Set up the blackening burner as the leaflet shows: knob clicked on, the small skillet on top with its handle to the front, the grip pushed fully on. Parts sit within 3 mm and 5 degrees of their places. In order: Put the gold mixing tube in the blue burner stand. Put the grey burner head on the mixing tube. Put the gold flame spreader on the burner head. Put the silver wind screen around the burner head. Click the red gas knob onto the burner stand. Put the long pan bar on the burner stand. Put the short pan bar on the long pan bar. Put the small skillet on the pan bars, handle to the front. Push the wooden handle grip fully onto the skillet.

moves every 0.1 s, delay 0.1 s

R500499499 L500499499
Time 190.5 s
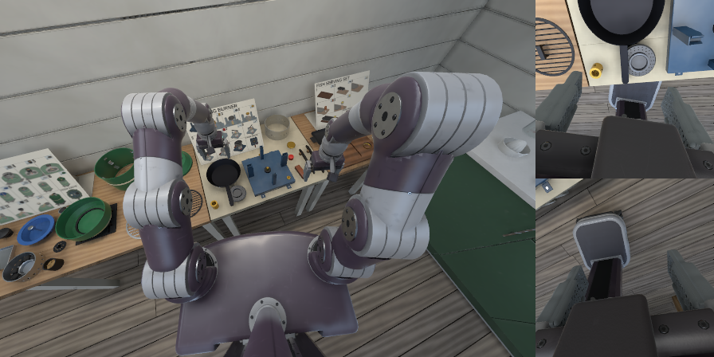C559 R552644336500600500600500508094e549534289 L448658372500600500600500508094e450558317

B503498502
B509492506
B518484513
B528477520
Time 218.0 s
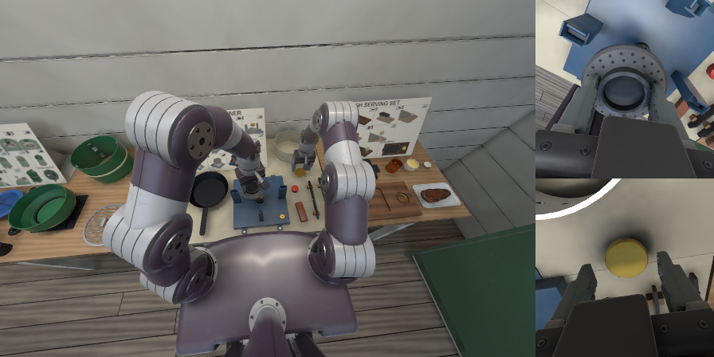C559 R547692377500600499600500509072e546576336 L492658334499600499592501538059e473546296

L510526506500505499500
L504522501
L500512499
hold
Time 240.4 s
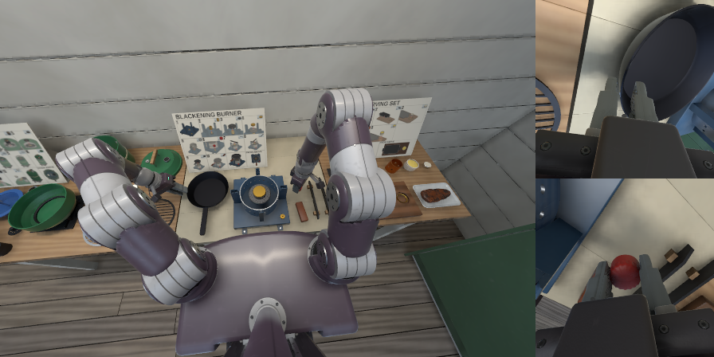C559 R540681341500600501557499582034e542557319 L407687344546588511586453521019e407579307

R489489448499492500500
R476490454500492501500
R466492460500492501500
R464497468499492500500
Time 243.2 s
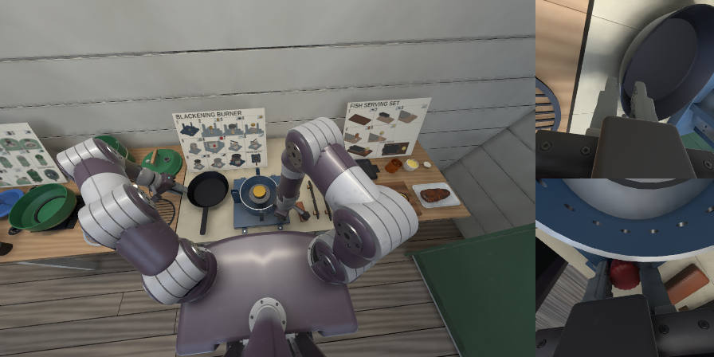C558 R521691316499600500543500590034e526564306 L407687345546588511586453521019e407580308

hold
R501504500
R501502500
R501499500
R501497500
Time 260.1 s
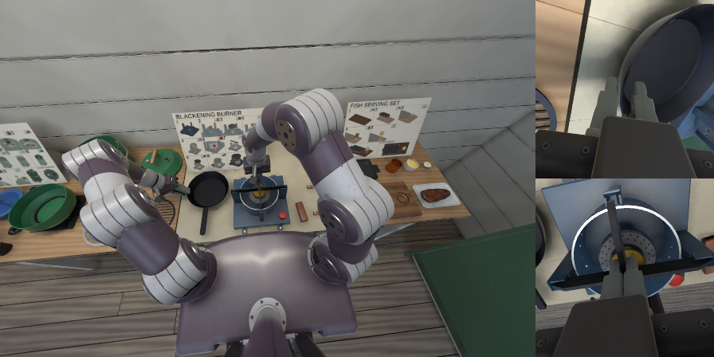C559 R495662344500600500600500509006e520551306 L409692345546588511586453521019e408583309

R501516499 L511518500
R501514499 L508513500
R500508498 L505507500
R501502499
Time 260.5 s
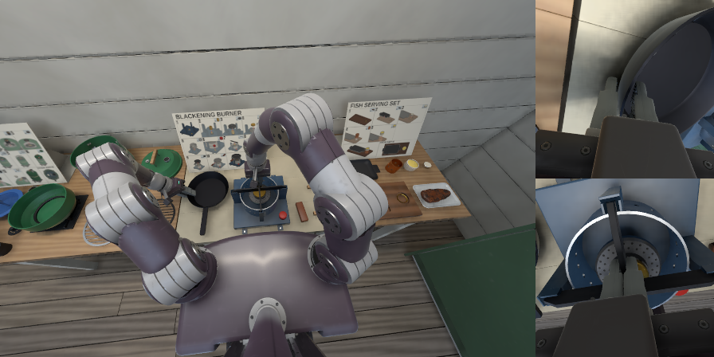C559 R495668344500600499600500509006e518555308 L412698345546588511586453521019e408587311

hold
L501500500500500500481
hold
hold
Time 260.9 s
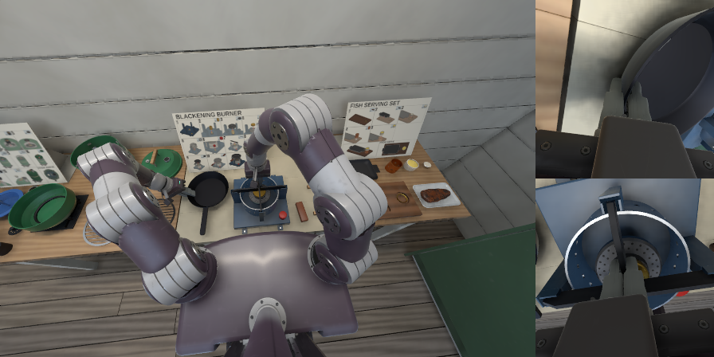C559 R495668344500600499600500509006e518555309 L412698345545588511586453521009e408587311

hold
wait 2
R501500499500500500514
hold
hold
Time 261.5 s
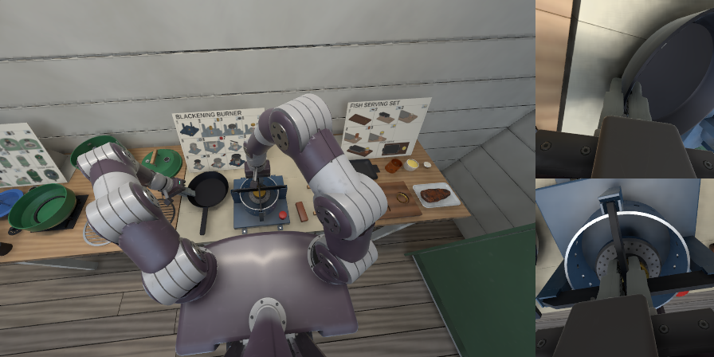C559 R495668344500600499600500508020e518555309 L412698345545589511586453521009e408587311

hold
R500493499
R500481499
R495471496
R486467491
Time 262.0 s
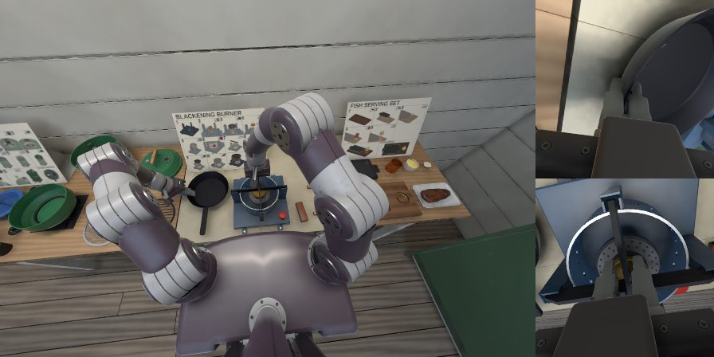C559 R494664344500600500600500508020e519551306 L412698345545589511586453521009e408587311

R475475484500500500500
R465491478
R459504474500501500524
R457510473
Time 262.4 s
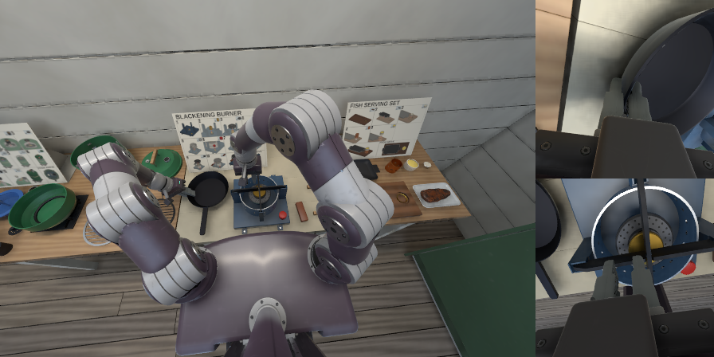C558 R482656338500600500600500508020e514550300 L412698345545589511586454521009e408587311

R457510472
R457510473500501501500
R457510473
R456511473
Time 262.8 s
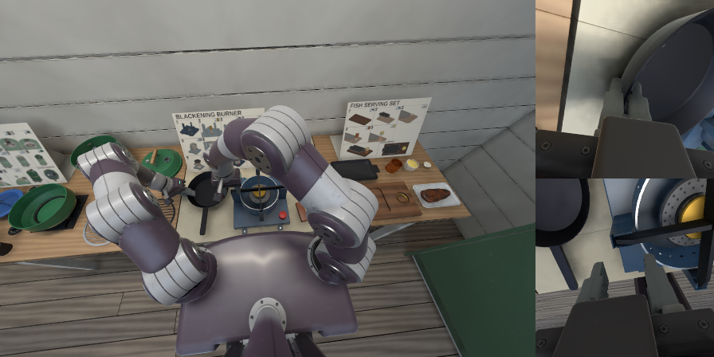C558 R464661327501600501600499507044e503555296 L412698345545589511586454521009e408587311

R456511473
R457511473500501500500
R459516474
R462524476500501501500
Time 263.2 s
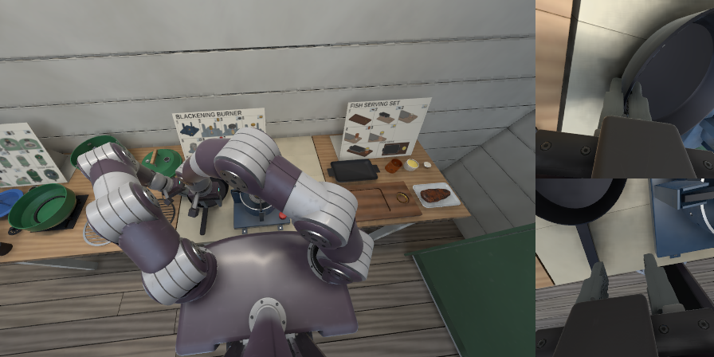C558 R446665316501600501600498506044e491563291 L413698345545589511586454521009e409587311

R469532481
R480537487
R489536492
R495529496
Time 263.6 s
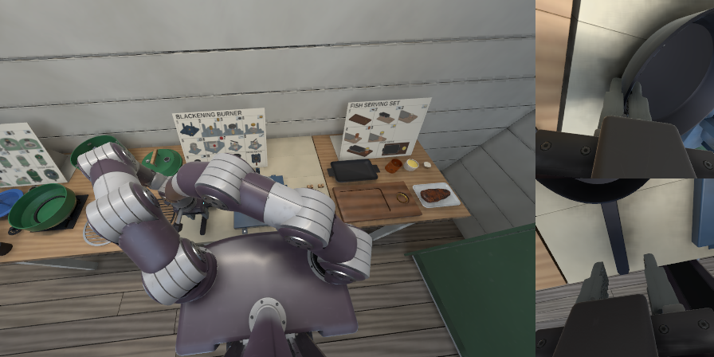C558 R435679310501600500600499505044e483576290 L413698346545589511586454521009e409587311

R499519499
R501509499
hold
hold
